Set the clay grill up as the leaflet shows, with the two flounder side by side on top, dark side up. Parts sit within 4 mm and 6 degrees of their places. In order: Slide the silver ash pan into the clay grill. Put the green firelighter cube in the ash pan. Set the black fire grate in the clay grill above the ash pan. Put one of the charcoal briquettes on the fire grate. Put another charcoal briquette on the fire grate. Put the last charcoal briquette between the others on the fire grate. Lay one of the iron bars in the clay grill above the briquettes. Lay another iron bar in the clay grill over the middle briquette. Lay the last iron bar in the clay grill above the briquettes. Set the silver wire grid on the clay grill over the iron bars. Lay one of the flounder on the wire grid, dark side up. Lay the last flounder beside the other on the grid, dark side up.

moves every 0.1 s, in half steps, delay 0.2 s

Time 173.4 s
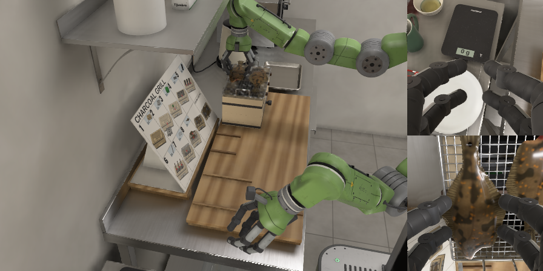C539 R531689578500600500597500474047t519469646i518532646m482532646r482466646e598654550 L513686384436576504506500600016t518516647i518484647m482484647r482516646e610682410

R504520500e500510500
R504514498t499506499i500489498m500488497r500514497e500508500
Rt499502500i500495499m500495499r500508499e498500500
Rt499496501i500502500m500502500r500501500
R504498500t500495500i500505500m500504500r500498500
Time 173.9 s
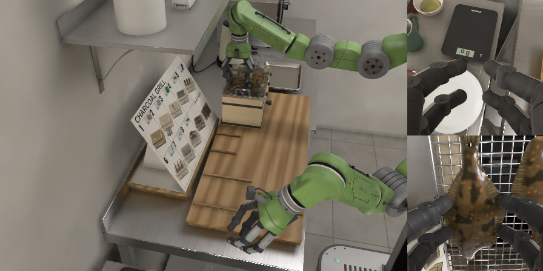C539 R531695577500600500596500474047t519469646i518532646m482532646r482466646e599657550 L513686384436576504506500600016t518516647i518484647m482484647r482516646e610682410

Rt500494500m500505500
hold
Rt500499500m500502500
hold
Rt500497500i500504500m500503500r500496500
